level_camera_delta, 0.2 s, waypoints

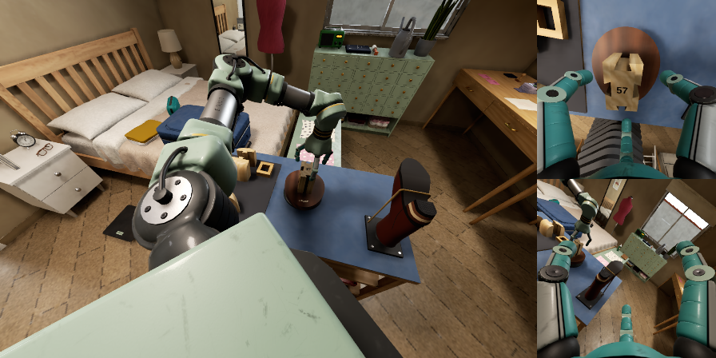R 460 197 11, -11 7 99, 99 -6 12, 142, tips 0 -82 147, 71 41 147, -71 41 147. L 166 495 498, -3 100 5, 92 1 39, 104, tips 0 60 147, 52 -30 147, -52 -30 147. Base. Head 58 49. Camera 686, 0 76 66, 100 0 0

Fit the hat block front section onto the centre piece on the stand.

R500500500500500500500 L500488500500500500499t500500500i500500500m500500500 B500500500
